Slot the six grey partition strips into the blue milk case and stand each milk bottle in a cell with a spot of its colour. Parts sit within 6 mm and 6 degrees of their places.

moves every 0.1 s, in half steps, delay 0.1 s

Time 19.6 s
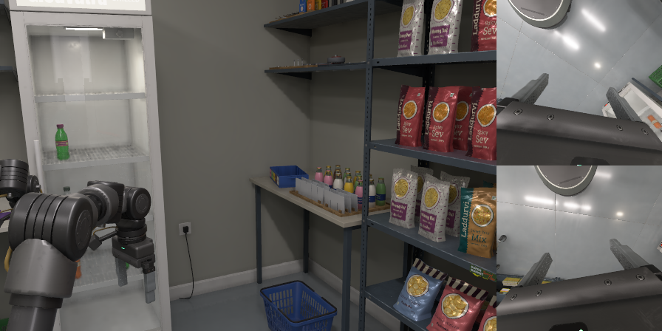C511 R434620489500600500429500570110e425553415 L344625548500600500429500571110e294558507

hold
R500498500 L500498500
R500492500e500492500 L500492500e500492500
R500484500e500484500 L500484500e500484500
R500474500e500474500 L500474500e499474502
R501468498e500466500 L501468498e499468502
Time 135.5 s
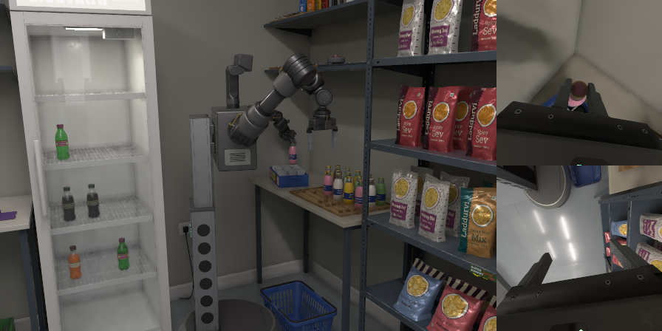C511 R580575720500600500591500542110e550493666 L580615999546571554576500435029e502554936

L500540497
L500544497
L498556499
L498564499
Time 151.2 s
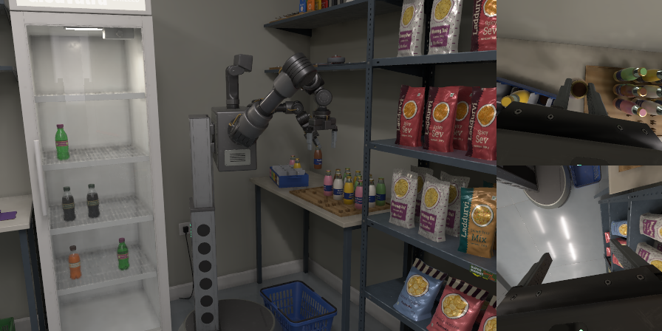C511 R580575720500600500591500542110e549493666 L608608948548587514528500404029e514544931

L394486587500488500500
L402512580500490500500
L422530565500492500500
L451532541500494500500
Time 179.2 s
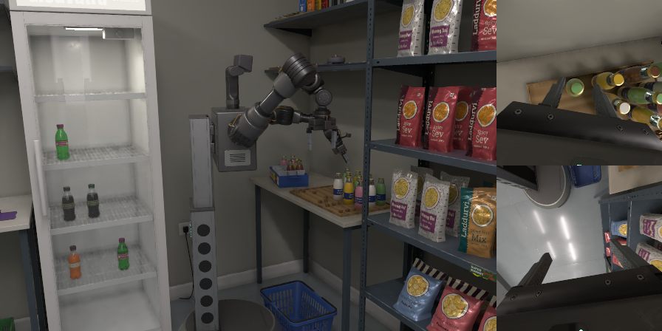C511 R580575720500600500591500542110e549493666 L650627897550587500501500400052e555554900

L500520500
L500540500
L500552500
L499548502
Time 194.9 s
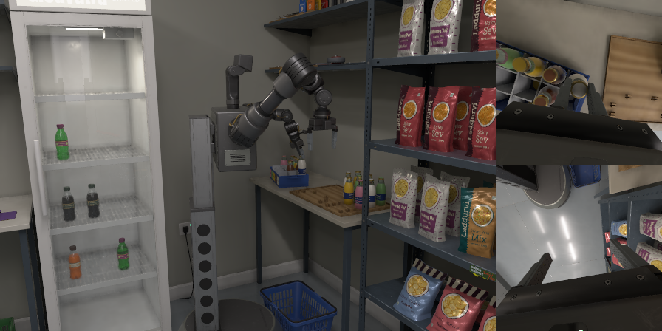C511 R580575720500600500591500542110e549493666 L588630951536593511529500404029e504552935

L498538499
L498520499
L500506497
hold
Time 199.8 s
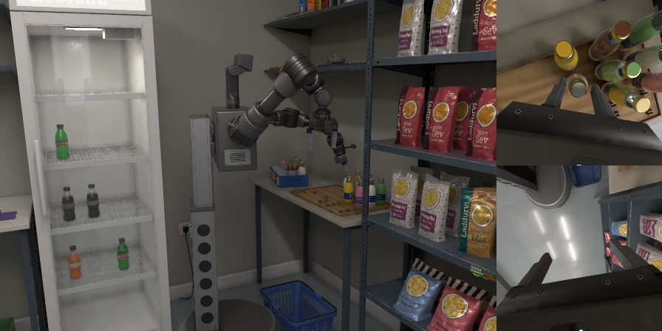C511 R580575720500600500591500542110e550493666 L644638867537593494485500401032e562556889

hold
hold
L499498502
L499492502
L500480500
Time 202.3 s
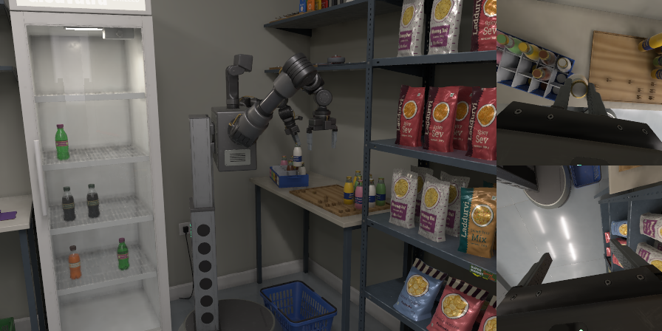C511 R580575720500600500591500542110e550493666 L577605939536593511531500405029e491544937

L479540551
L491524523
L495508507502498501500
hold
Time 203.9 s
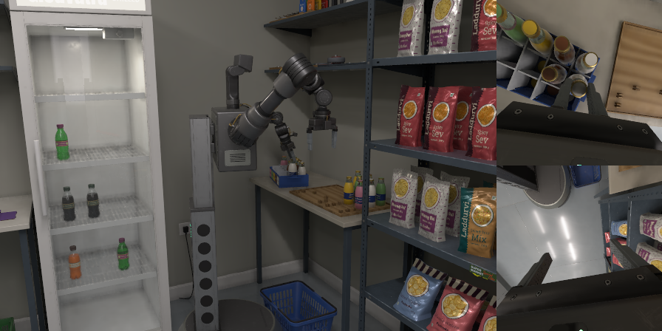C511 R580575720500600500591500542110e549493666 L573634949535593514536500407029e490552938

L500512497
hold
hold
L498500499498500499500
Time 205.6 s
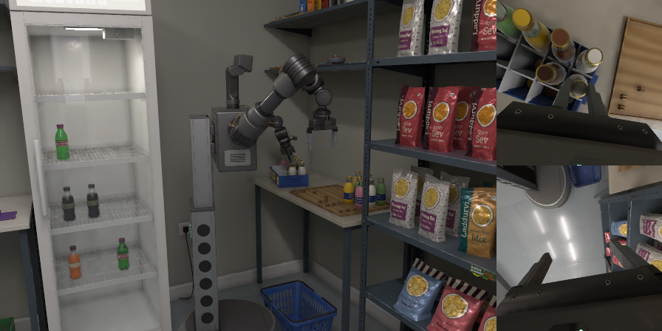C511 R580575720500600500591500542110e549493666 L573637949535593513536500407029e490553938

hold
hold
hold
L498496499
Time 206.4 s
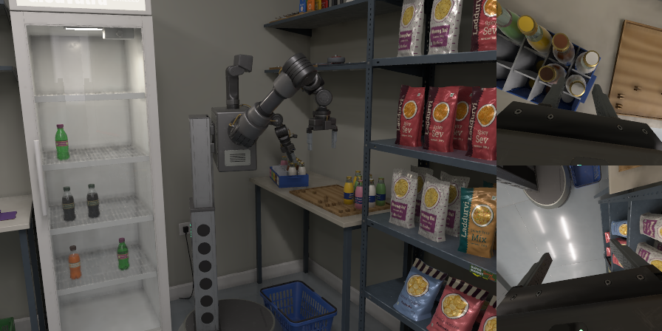C511 R580575720500600500591500542110e549493666 L574630948536592513536500407052e490551938

L596424455501508498500
L622450442502508497500
L637478431502510497500e624466460
L639492422502510494500
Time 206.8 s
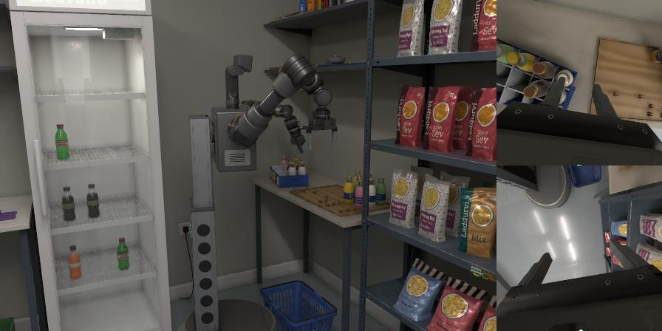C511 R580575720500600500591500542110e549493666 L596618938538592512530500405052e510544933

L633498415502510494500
L629500408502510494500
L624506404502510494500
L622514397500512493500
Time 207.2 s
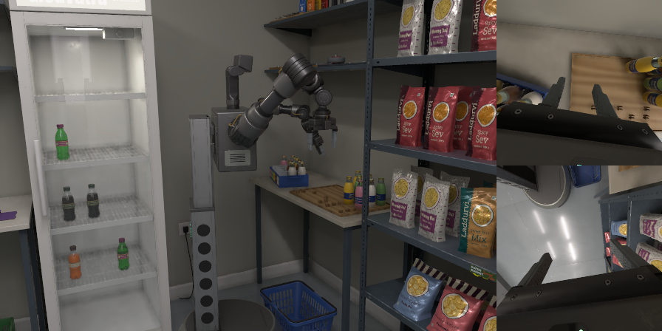C511 R580575720500600500591500542110e549493666 L622619920542590511524500403052e533543921

L615518393500512493500
L610520387502510494500
L603518382502510494500e592516401
L597518380502510494500e585516394
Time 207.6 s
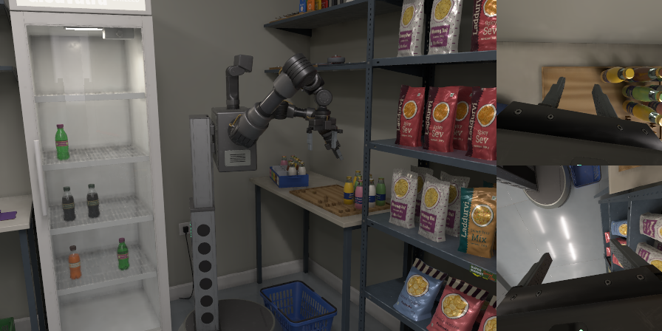C511 R580575720500600500591500542110e549493666 L644623898546588508516500401052e553546903

L589516381502510494500
L573516393501508496500
L552516419501506496500
L533514450
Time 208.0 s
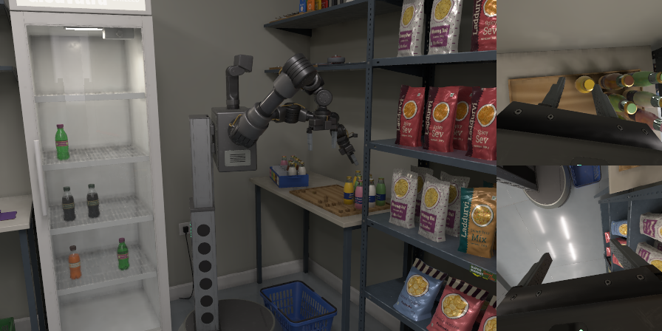C511 R580575720500600500591500542110e549493666 L659626877549587505511500401052e565550883

L512508479
hold
L499498502
hold
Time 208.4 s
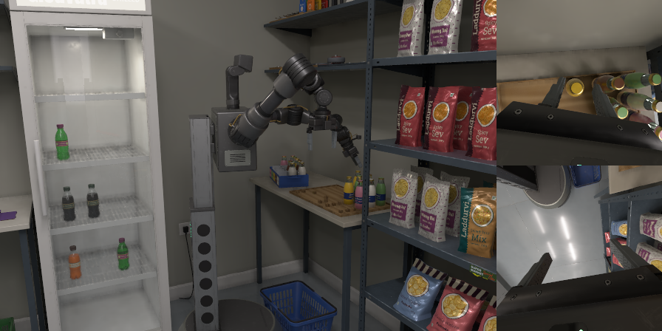C511 R580575720500600500591500542110e549493666 L660627875550587505510500401052e566552880

hold
L500506500
L499516502
L499534502
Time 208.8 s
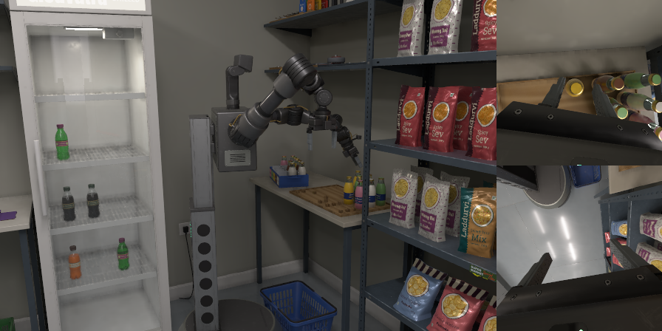C511 R580575720500600500591500542110e549493666 L660628874550587505510500401052e567552880

L500550500
L500552500
L501540498
L500520500
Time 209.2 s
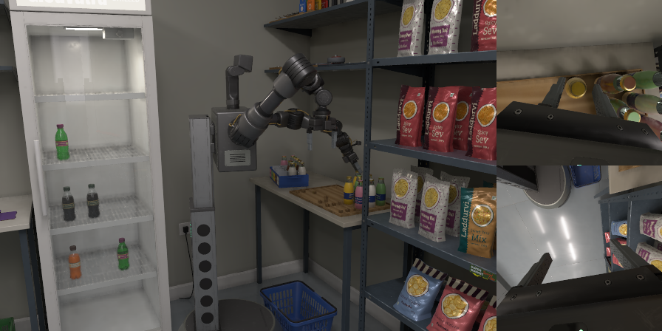C511 R580575720500600500591500542110e549493666 L661637875550587505510500401052e567558879

L498510499
hold
hold
hold
hold
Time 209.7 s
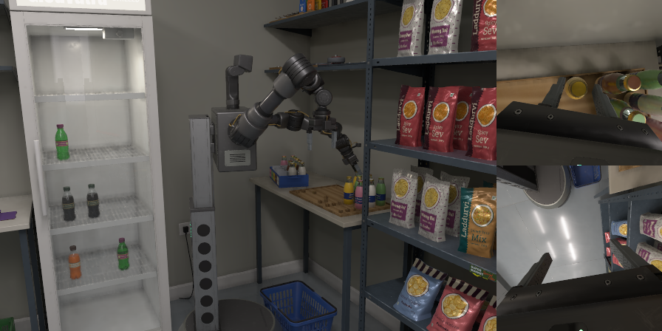C511 R580575720500600500591500542110e549493666 L660638875550587505510500401052e567559879

L500498500500500500467
hold
hold
hold
hold
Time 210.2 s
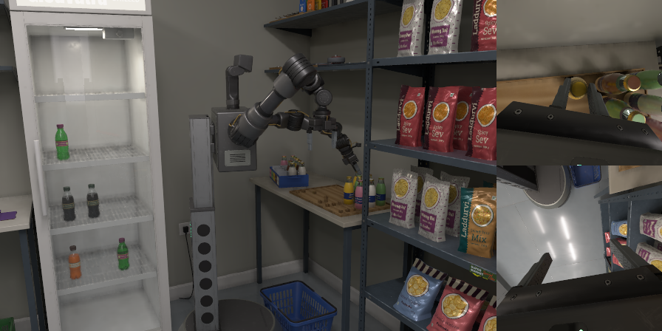C511 R580575720500600500591500542110e549493666 L660638875550587505510500401029e567559879

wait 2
L500498500
L500492500
L500478500
L500458500
L491436509
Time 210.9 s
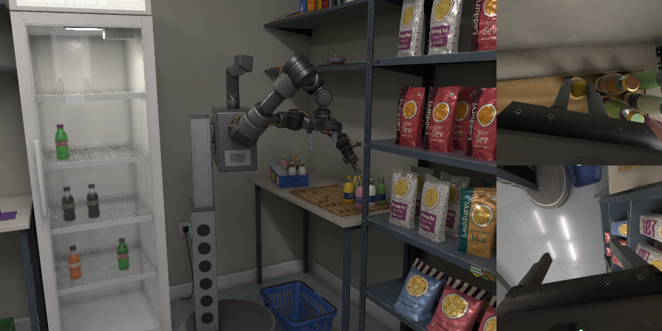C511 R580575720500600500591500542110e549493666 L661635875549587505510500401029e567557879

L477416523500496500500
L454412551500490500500
L432420579500484497500
L411436601498480499500
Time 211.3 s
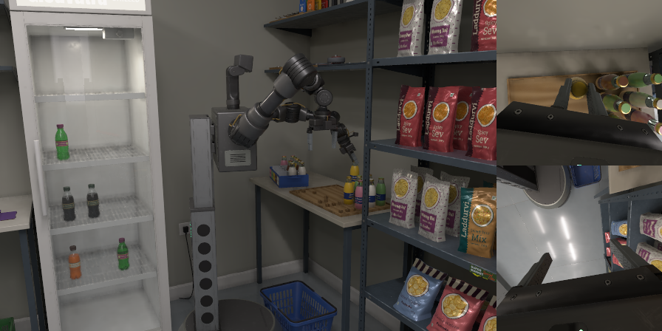C511 R580575720500600500591500542110e549493666 L653620883549587508516500401029e560546892

L403444613498478499500
L399450615500478500500e412462597
L399454615500478500500e408468589
L398456614500478500500e406474581
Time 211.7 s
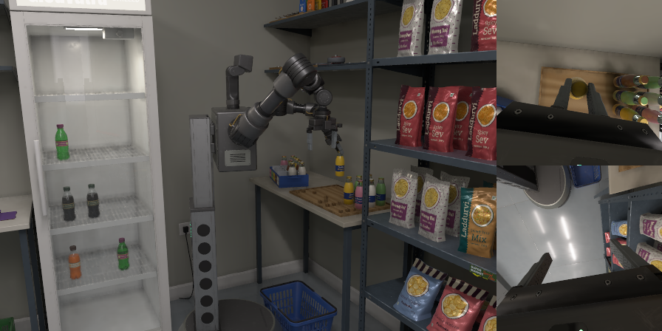C511 R580575720500600500591500542110e549493666 L634610905548586515530500405029e543539912

L399458612500478500500
L396458615500476500500
L397458618500476500500
L398458616500476500500
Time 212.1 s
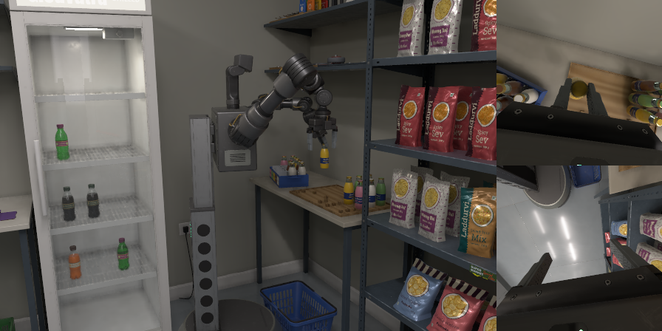C511 R580575720500600500591500542110e549493666 L614602927545587522545500411029e524536925

L400458613500478500500
L399460612500478500500
L398464614501478498500e411504532
L395472617501476498500e414508528
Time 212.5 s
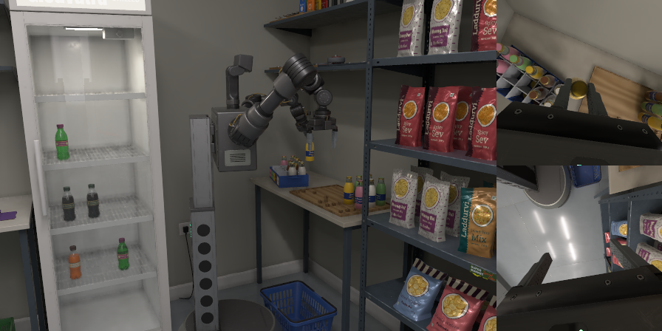C511 R580575720500600500591500542110e549493666 L595595950541587528557500418029e506537933

L394478619500476500500
L398496614500476500500
L403522610500478500500
L422556587502482501500
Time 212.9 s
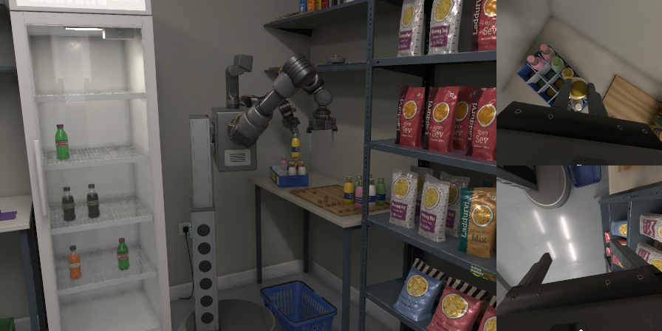C511 R580575720500600500591500542110e549493666 L575594972536587534569499428029e492542937

L447584558502488501500
L474586526
L491566509500498500500
L498538499
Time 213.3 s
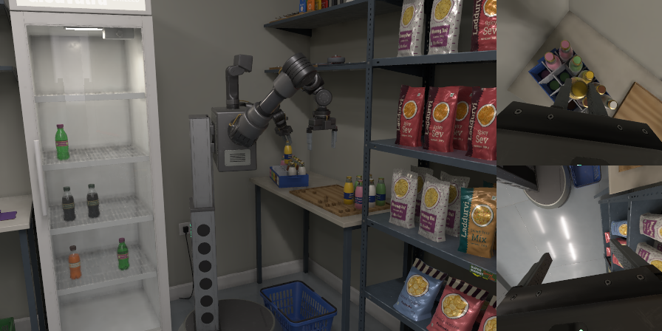C511 R580575720500600500591500542110e549493666 L568610980534587537573500432029e486549938

hold
hold
hold
hold
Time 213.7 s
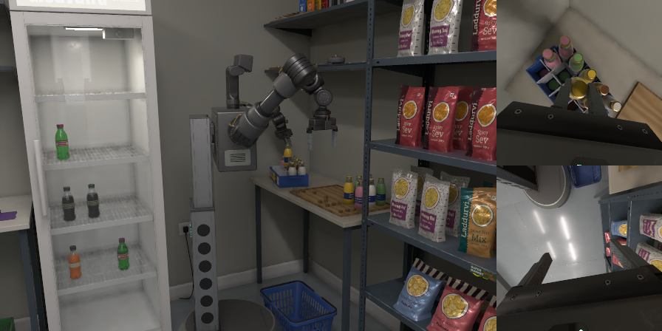C511 R580575720500600500591500542110e549493666 L568612980534587537573500432029e486549938

L501506498
L501516498
L501526498
L498532499
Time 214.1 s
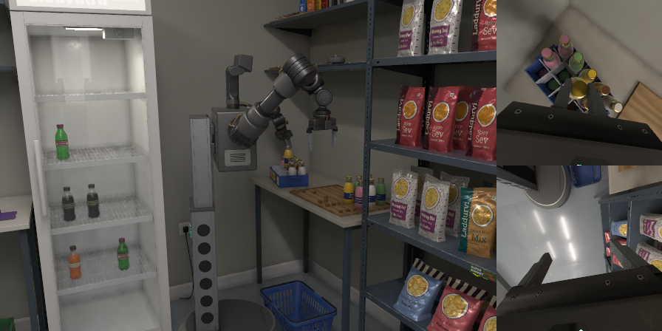C511 R580575720500600500591500542110e549493666 L568615980534587537573500432029e486550938

L498540499
L498546499
L500556497
L500564497
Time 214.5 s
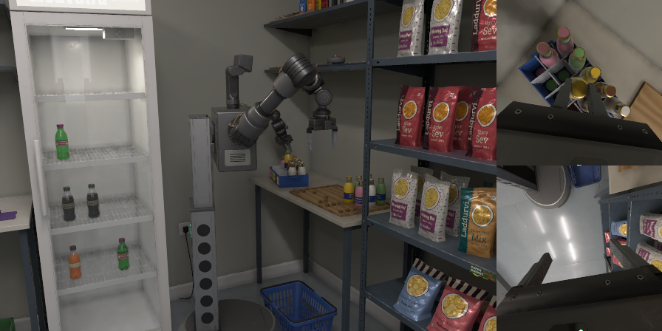C511 R580575720500600500591500542110e549493666 L568625980534587537573500432029e487552938

L498564499e514508498
L498554499
L498536499
L497522498
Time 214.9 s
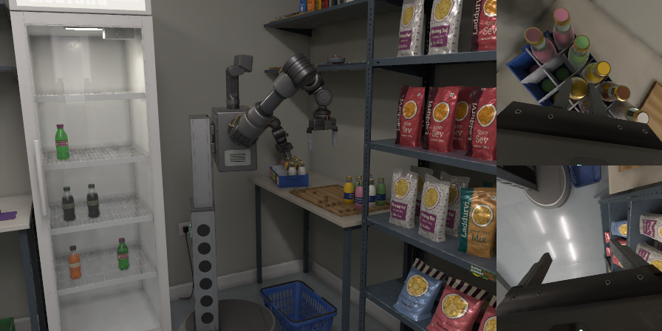C511 R580575720500600500591500542110e549493666 L568637980534587537573500432029e489554938

hold
hold
hold
L500500500
hold
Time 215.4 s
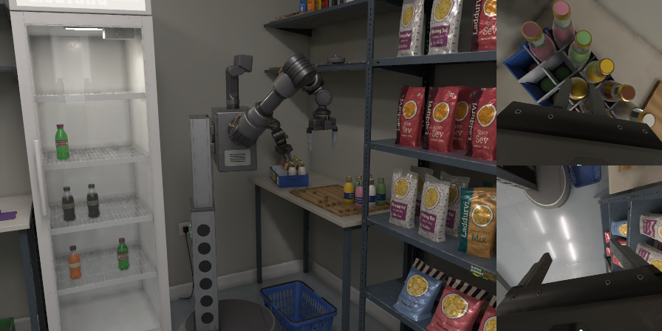C511 R580575720500600500591500542110e549493666 L568638980534587537573500432029e489554938

L500502500500500500523
hold
hold
hold
hold
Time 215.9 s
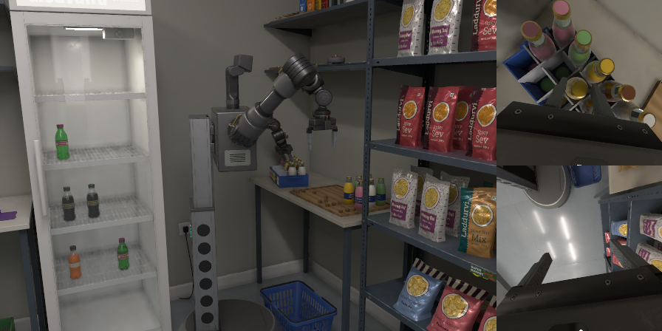C511 R580575720500600500591500542110e549493666 L568638980534587537573500432052e490554938

hold
L500490497
L500474497
L510448490500502500500
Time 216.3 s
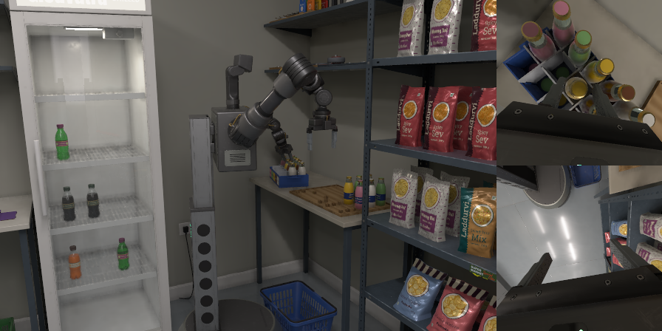C511 R580575720500600500591500542110e549493666 L568636980534587537573500432052e489554938

L524420473500508500500
L548414443501516498500
L572432412502522497500
L589460389504528498500e550472491
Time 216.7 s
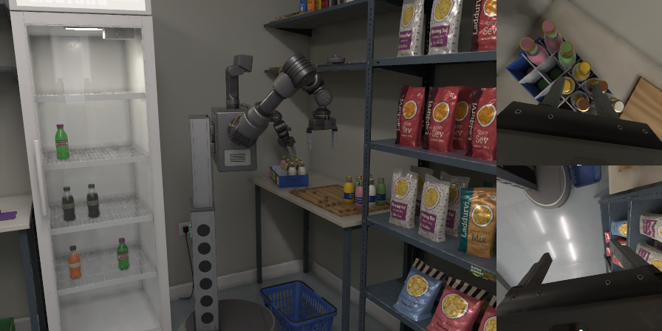C511 R580575720500600500591500542110e549493666 L576621970539586534567499426052e490550938

L595484379503532500500
L593496375501532498500
L588502371501532496500
L585500366501532496500
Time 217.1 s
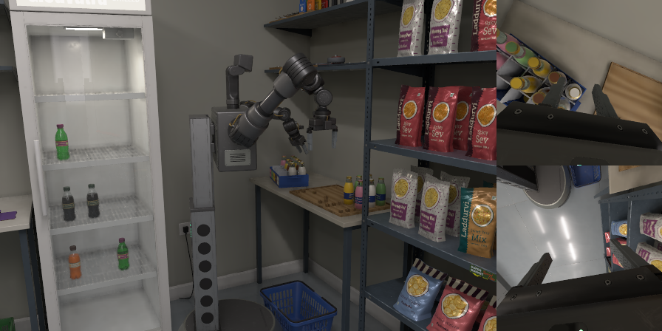C511 R580575720500600500591500542110e550493666 L595619946546585527550500413052e503546935

L581498364501534496500e575484474
L580498363501534496500e578482469
L575498362501534496500e579484465
L571500362501532496500
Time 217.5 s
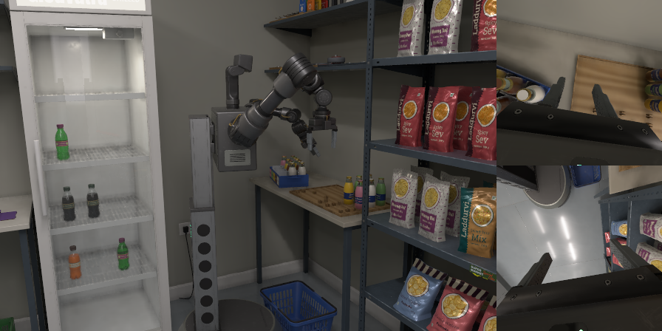C511 R580575720500600500591500542110e550493666 L611619919553583516529500404052e518543929

L568498359501532496500
L564500357501532496500
L561502355500534497500
L557508354500534497500e578500442
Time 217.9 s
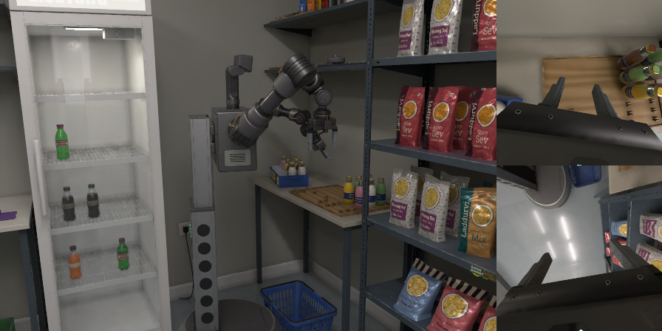C511 R580575720500600500591500542110e549493666 L623620891557582504507500400052e534543920

L555512350499534494500e576502438
L549518351499532494500
L545518350499532494500
L541518355500530497500
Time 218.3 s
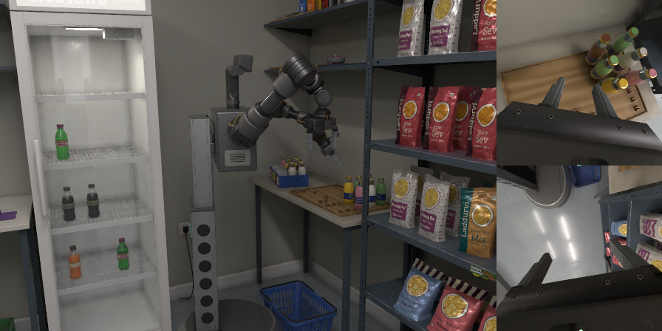C511 R580575720500600500591500542110e549493666 L633623862559580491485500401052e549545907

L535516363500528497500
L527516389500524497500e546512439
L517514424500518497500e531508456
L507512459
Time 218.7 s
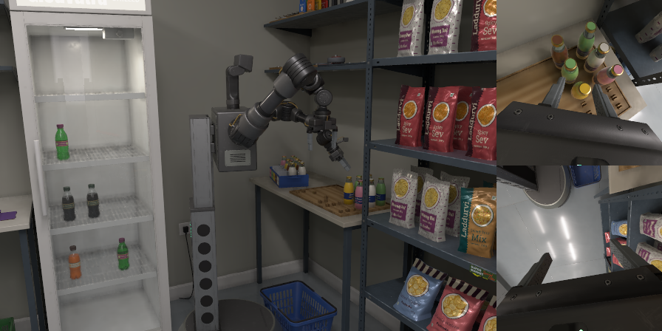C511 R580575720500600500591500542110e549493666 L639626839558579481469501405052e559547895

L502506484498504499500
hold
L500498503
hold
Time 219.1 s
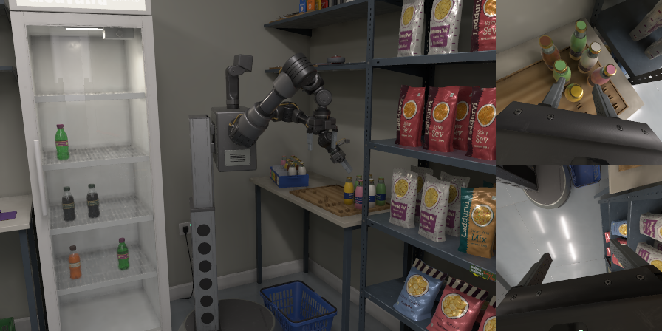C511 R580575720500600500591500542110e550493666 L640627837558579480467500406052e560548894

L500500500
L500508500
L500522500
L500540500
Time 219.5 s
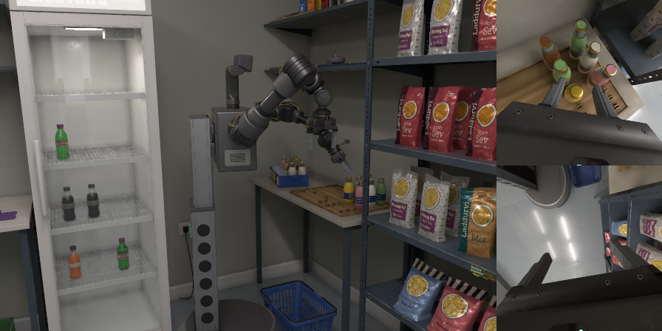C511 R580575720500600500591500542110e549493666 L640628837558579480467500406052e560549893

L500552500
L497548500
L500534500
L500516500
